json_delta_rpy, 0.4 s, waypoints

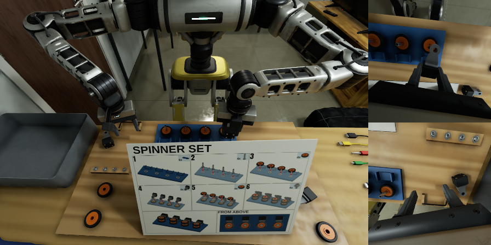R 343 -280 91, 0 0 -100, 32 -95 0, 64. L 348 103 97, 0 0 -100, 13 99 0, 35. Base. Camera 701 -24 593, -62 -6 -78, -5 100 -4

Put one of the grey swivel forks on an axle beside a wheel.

{"right": {"position": {"x": 13.9, "y": -76.2, "z": -9.2}, "rotation": {"roll": -0.1, "pitch": -0.2, "yaw": 6.9}}, "left": {"position": {"x": 0.8, "y": -3.7, "z": -6.5}, "rotation": {"roll": 0.0, "pitch": 0.0, "yaw": 7.5}, "grip": 0.23}}
